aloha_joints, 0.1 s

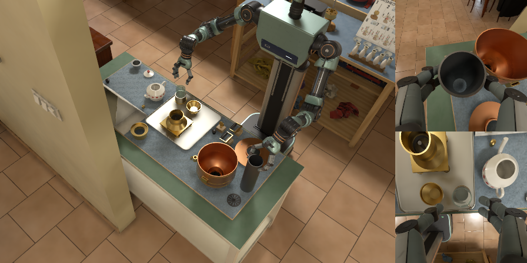R joints 9 48 116 49 -102 109, 474 -394 188, 23 0 -97, -1 -100 0, 65, tips 0 -42 145, 12 40 146, -12 40 146. L joints 31 13 93 24 -80 78, 700 271 240, 68 -18 -71, -26 -97 0, 65, tips 0 43 145, 12 -39 147, -12 -39 147. Torso joints 739. Base. Camera 1602 605 1664, -48 -37 -80, -64 77 4
[0.543, 0.230, 1.620, 0.415, -1.393, 1.363, 0.52, 0.000, 0.043, 0.145, 0.012, -0.039, 0.147, -0.012, -0.039, 0.147, 0.153, 0.833, 2.018, 0.858, -1.787, 1.911, 0.51, 0.000, -0.042, 0.145, 0.012, 0.040, 0.146, -0.012, 0.040, 0.146, 0.739, 0.000, 0.000, 0.000]

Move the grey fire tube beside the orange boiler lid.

[0.434, 0.295, 1.795, 0.468, -1.439, 1.426, 0.40, 0.000, 0.017, 0.140, 0.012, -0.018, 0.143, -0.012, -0.018, 0.143, 0.150, 0.837, 2.021, 0.861, -1.784, 1.914, 0.51, 0.000, -0.041, 0.145, 0.012, 0.040, 0.146, -0.012, 0.040, 0.146, 0.740, 0.000, 0.000, 0.000]
